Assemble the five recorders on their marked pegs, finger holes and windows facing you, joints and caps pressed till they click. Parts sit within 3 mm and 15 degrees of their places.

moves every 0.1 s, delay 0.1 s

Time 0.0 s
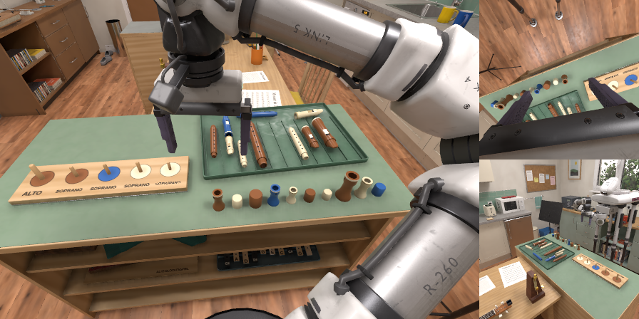C543 R489564326500600500400500505110e568535293

hold
R500498500
R500492500e500492500
R500484500e500483500
R500477500e500477500
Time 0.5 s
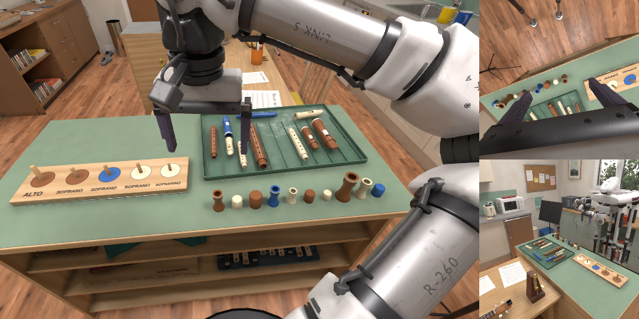C543 R489564326500600500400500505110e568534293

R500473500e499476500
R500474500e499477500
R500478500e500479500
R500480500e500479500
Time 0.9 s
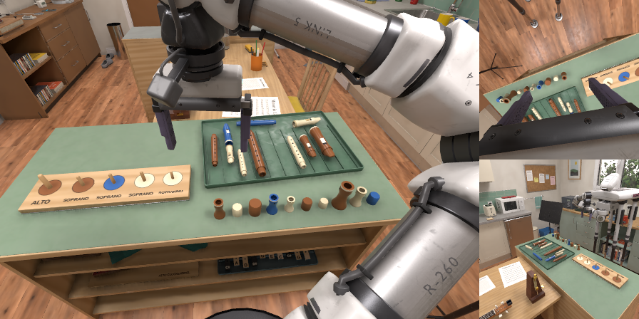C543 R489563326500600500400500505110e568534293

R500480500e500479500
R500480500e500479500
R500482500e501480500
R500488500e502484500
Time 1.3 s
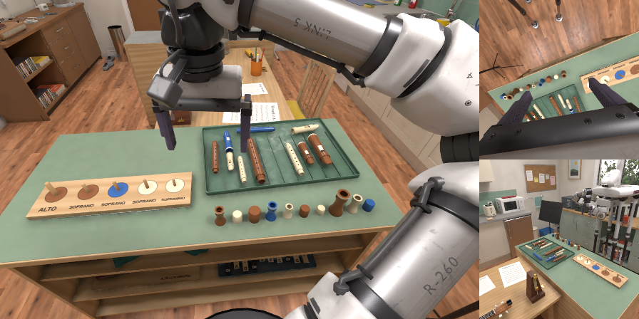C543 R489563326500600500400500505110e568534293

R500495500
hold
hold
hold
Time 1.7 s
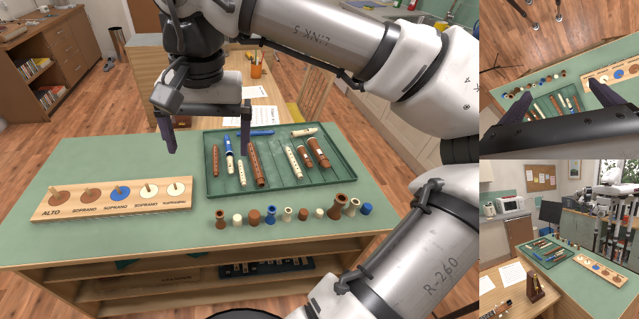C543 R489565326500600500400500505110e568535293

hold
B502499506
B508497519
B516495535
B523493549
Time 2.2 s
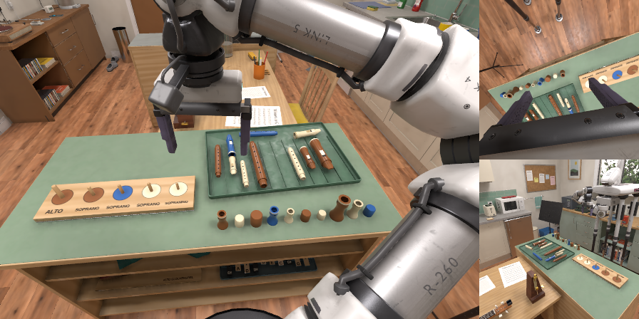C543 R489564326500600500400500505110e568535294

B527492560
B530492566
B530492567
B528492563
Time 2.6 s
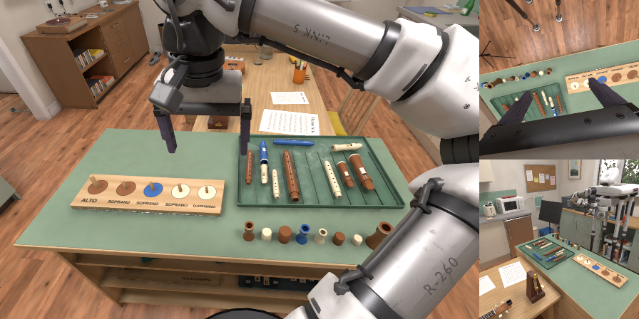C543 R489564326500600500400500505110e566535297

B524493554
B518494541
B511496525
hold
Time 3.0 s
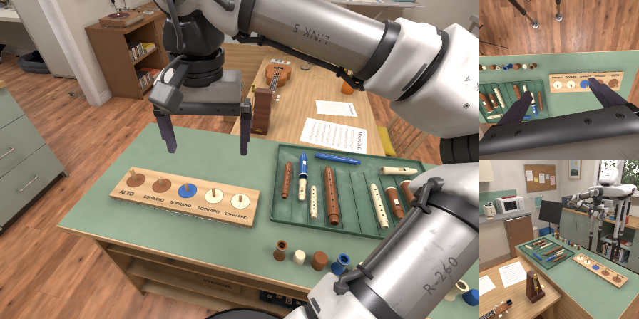C543 R489565326500600500400500505110e568534294

hold
hold
hold
hold
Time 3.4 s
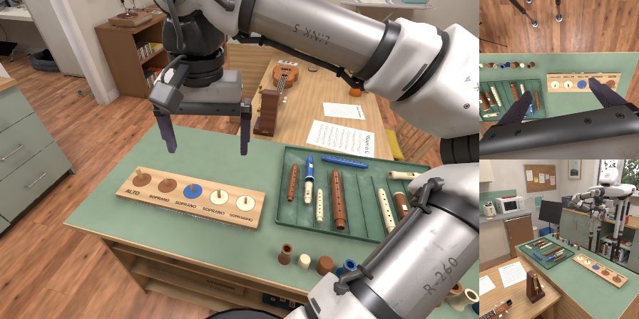C543 R489564326500600500400500505110e568535293

hold
hold
hold
R499500500
R498501498499501501500
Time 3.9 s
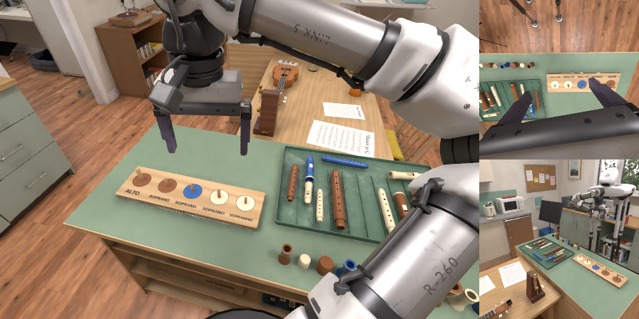C543 R489564326500600500400500505110e568534293

R497501496498502502500
R495501495497503504500e502507503
R493502493496503505500e502509505
R492502491494504505500e502510506
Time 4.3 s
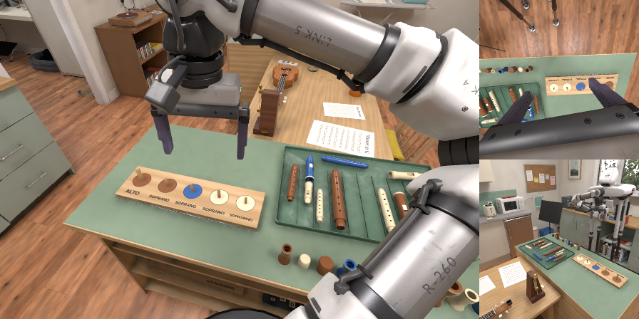C543 R487565324495600496400495508110e569537294

R490502489493505506500e502511507
R488501487492506507500e502514508
R487501485490507508500e502515508
R487500483488508508500e502517509
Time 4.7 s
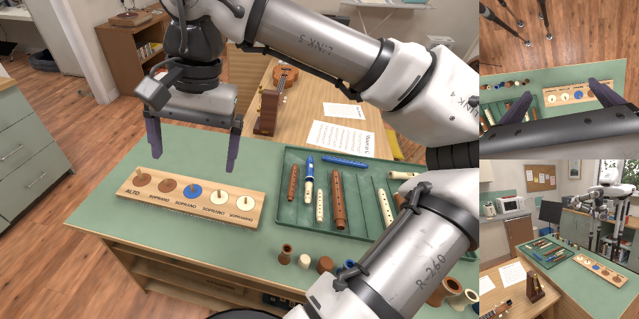C543 R482566318484598485403487518110e569542298

R486498481487509508500e502519510
R486496479485509508500e502521510
R486495477483509508500e500523511
R486492476481509507500e500525512
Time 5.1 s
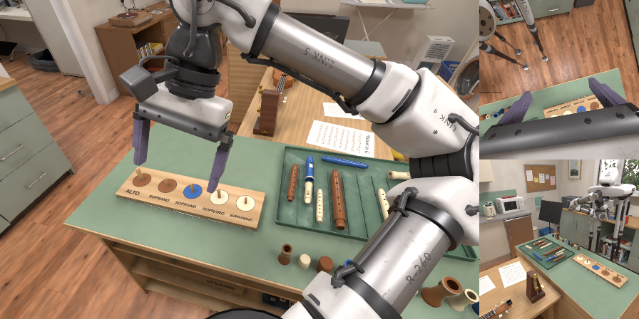C543 R476564309470590467408482534110e570551302

R487489475478509506500e500527512
R488486473476509505500e499529512
R491484472474509504500e498533512
R493480473472508503500e496533512
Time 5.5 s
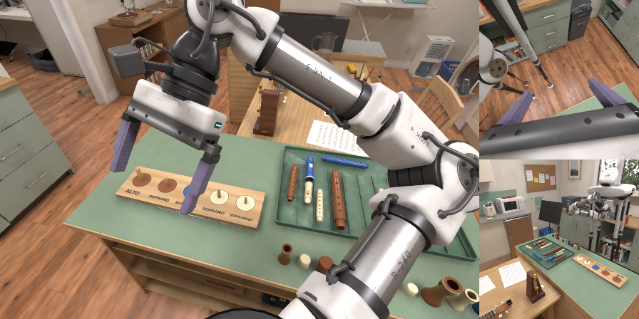C543 R471559298458572444415491552110e570563307

R496476473469506501500e494534512
R500474474467504498500e493535511
R504471476466502496500e491539511
R509468480465500494500e489540510
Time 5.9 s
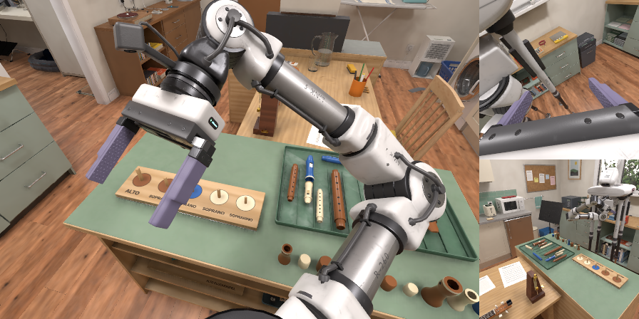C543 R471547287455540420419519556110e567577312

R514466483463496492500e488541508
R518465487462493489500e484543508
R522464493463489487500e482544507
R527465499463485485500e481543504
